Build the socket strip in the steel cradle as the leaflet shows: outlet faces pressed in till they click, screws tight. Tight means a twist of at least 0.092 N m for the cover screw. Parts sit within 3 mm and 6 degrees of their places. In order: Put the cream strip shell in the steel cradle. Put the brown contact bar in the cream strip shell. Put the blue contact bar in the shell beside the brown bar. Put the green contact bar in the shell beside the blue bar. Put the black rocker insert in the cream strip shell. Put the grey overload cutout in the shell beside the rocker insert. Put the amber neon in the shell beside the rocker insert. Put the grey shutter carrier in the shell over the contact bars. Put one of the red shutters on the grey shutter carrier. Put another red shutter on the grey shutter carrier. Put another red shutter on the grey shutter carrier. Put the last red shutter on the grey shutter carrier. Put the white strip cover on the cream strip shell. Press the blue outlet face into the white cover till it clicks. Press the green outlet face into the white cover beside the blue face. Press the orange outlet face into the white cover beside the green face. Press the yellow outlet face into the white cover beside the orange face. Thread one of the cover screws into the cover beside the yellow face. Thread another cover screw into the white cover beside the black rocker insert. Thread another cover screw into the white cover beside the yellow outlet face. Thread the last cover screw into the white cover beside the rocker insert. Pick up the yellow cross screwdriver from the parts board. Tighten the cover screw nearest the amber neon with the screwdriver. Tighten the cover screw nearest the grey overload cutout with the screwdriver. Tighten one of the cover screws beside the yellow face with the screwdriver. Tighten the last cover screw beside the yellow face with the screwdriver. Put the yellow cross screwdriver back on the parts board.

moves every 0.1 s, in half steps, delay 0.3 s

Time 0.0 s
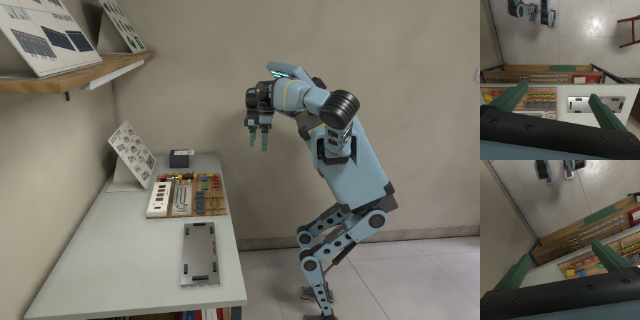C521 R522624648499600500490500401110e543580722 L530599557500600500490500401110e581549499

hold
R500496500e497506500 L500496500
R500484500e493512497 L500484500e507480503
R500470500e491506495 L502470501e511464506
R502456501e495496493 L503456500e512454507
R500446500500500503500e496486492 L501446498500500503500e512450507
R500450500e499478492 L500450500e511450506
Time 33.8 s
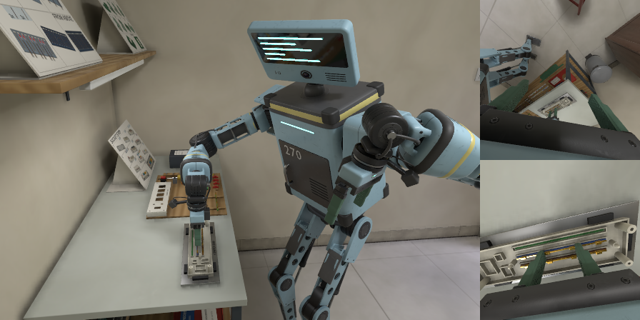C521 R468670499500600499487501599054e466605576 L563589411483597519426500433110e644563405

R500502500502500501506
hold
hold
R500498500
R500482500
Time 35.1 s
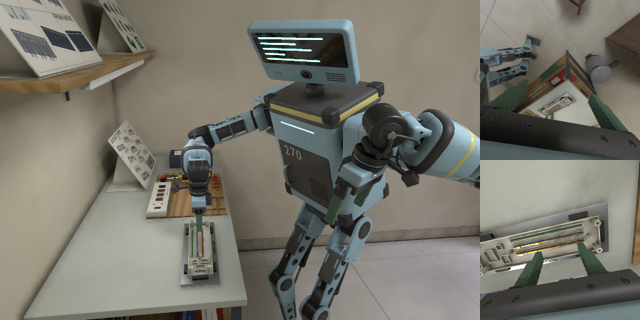C521 R470659511499600499487501599063e463600592 L563589411483597519426500433110e644563405

R514504604
R515504602500500500500
R517504603
R517504603
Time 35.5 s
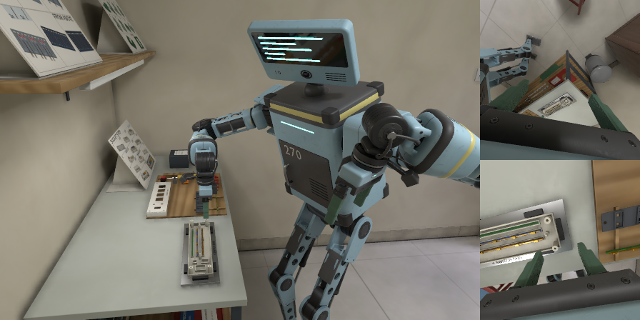C521 R473660535499600499487501599063e467596615 L563589411483597519426500433110e644563405

R515504602
R513504598
R513504590
R510502567
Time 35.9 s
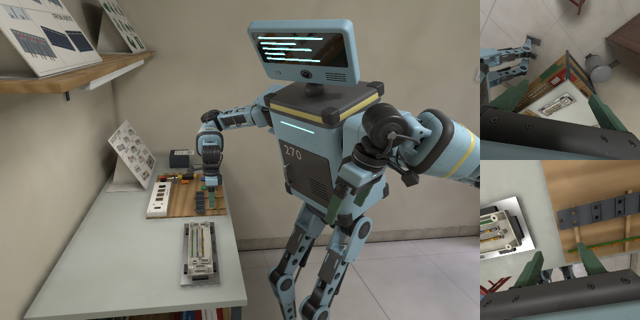C521 R476661558499600499487501599063e477589637 L563589411483597519426500433110e644563405

R508500545
R504502521
R501502506
hold
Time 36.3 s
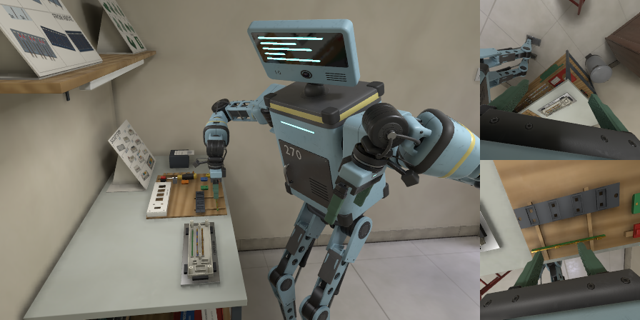C521 R479662575499600499487501599063e487581649 L563589411483597519426500433110e644563405

hold
R500518500
R500536497
R500540497
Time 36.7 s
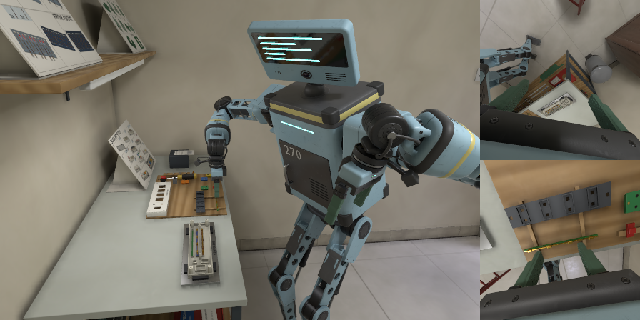C521 R479662577499600499487501599063e487580650 L563589411483597519426500433110e644563405

R500532500
R502518501
R500506500
hold
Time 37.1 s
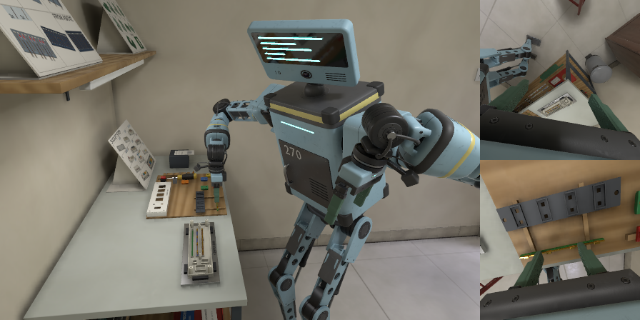C521 R479670576500600499487501599063e486584648 L563589411483597519426500433110e644563405

R500502500502500501460
R500502500502500501460
R500502500500500500460
R500502500500500500490
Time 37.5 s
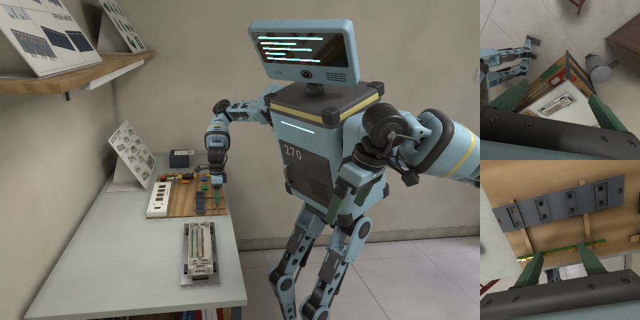C521 R479670576499600499487501599058e486584648 L563589411483597519426500433110e644563405

R500502500500500500490
R500502500500500500490
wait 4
R500482500
R500460497
R495440483
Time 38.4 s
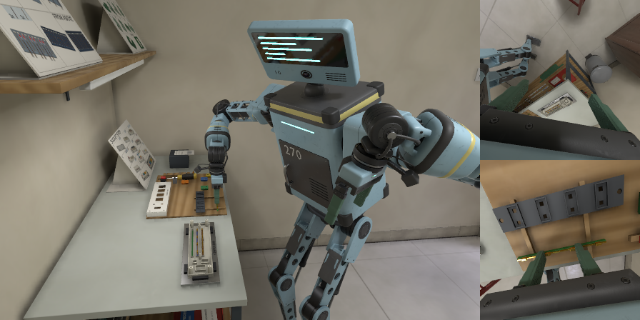C521 R479670576499600499487501599054e486584648 L563589411483597519426500433110e644563405

R493436464500500503500
R487460433499500504500e458518456
R480488407498500506500e439538423
R476500396498500509500e437546406
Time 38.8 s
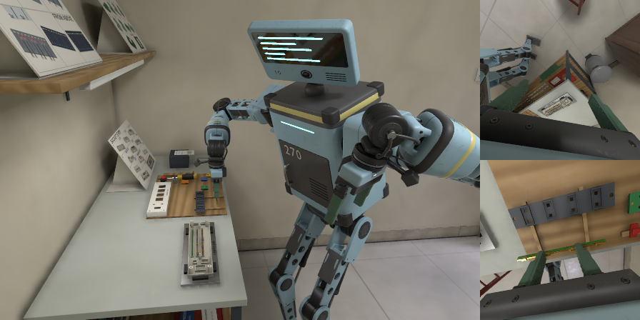C521 R479658572498600499487501599054e485582647 L563589411483597519426500433110e644563405

R477500394498500509500
R477500394498500509500
R478500393498500509500
R478500393497500507500
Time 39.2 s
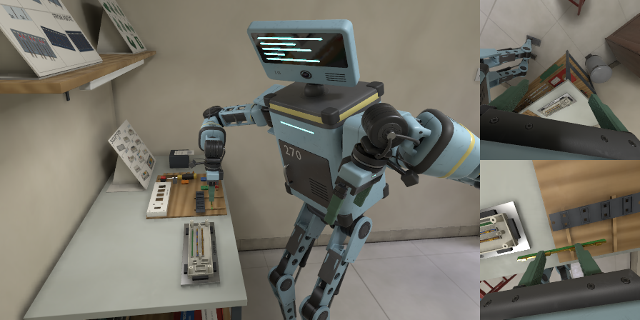C521 R474657551492600498487501599054e472591628 L563589411484597519426500433110e644563405

R479500396497500507500
R479500396498500509500
R479500396498500509500e486508399
R479502398498500509500e494502403
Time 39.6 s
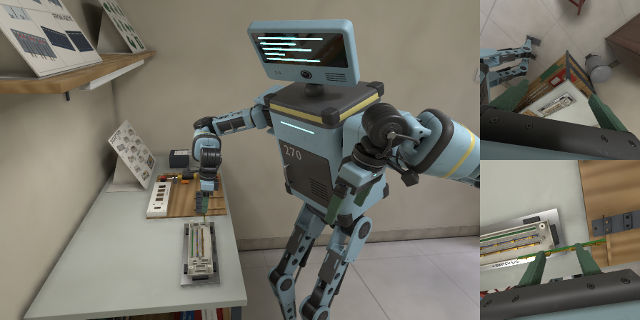C521 R469657527487599497487502599054e465598606 L563589411483597519426500433110e644563405

R480506404497500507500
R485520426498500506500
R489536453498500506500
R495542478
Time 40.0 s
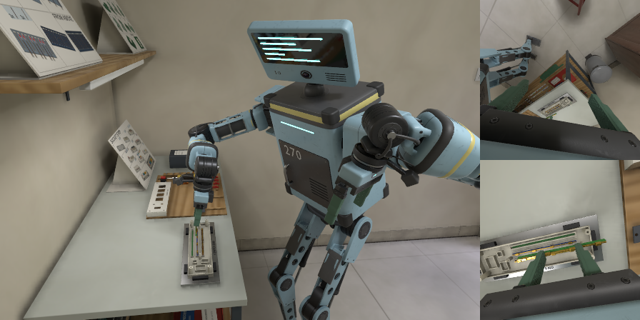C521 R464657504481598496487502599054e463600584 L563589411483597519426500433110e644562405

R499538494
R500522500
R500508500
hold
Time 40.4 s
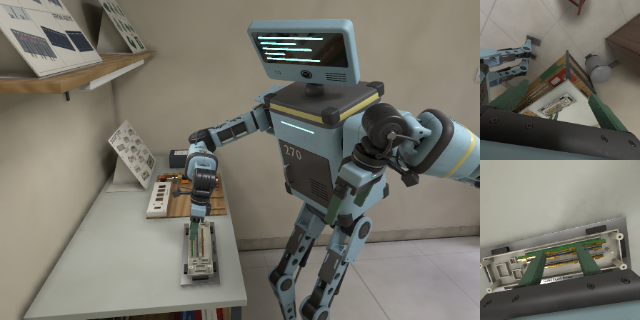C521 R463665498478597495487502599054e465604577 L563589411483597519426500433110e644563405

hold
R500504500
R500510500
R501514498
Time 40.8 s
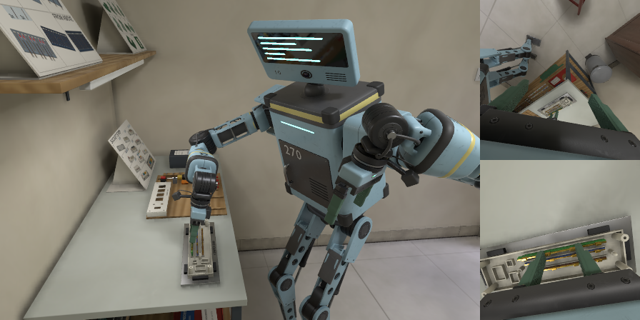C521 R463666498478597495487503599054e466604577 L563589411483597519426500433110e644563405

R502512501
R503506505
R505502507500500497500
R502502504504500483500
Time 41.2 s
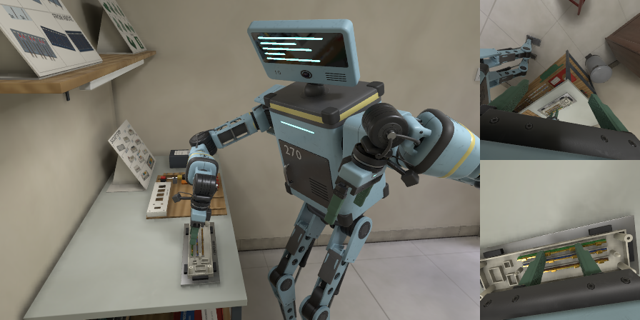C521 R463669498478597495487502599054e466605577 L563589411483597519426500433110e644563405

R500504500507500469500
R498506499507500472500
R500506497505500481500
R498504499503500490500
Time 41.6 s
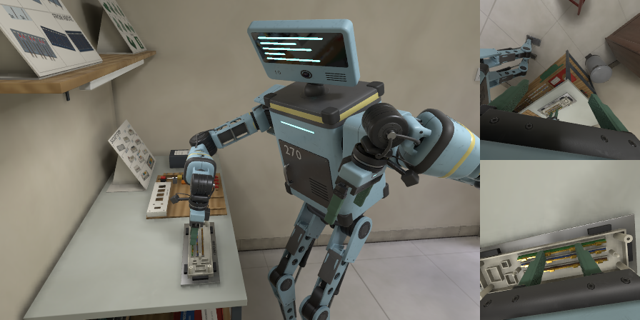C521 R463669498490599497487502599054e466605577 L563589411483597519426500433110e644563405

R500502500
R500502500
hold
R500502500500500500510
